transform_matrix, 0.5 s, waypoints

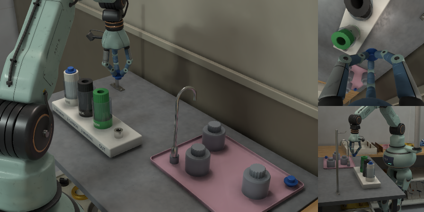R 575 139 1029, 0 -3 -100, 95 -31 1, 16, tips 0 -14 146, 16 9 146, -13 8 146. Base. Camera -549 -625 1647, 77 41 -49, 48 -88 0
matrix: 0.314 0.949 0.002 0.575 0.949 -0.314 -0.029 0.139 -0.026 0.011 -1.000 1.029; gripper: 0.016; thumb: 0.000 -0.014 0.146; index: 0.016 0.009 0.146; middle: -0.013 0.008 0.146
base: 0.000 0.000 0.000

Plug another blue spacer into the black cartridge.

matrix: 0.315 0.949 0.003 0.526 0.949 -0.314 -0.029 0.236 -0.026 0.012 -1.000 1.035; gripper: 0.001; thumb: 0.000 0.004 0.136; index: -0.010 -0.005 0.128; middle: 0.014 -0.006 0.127
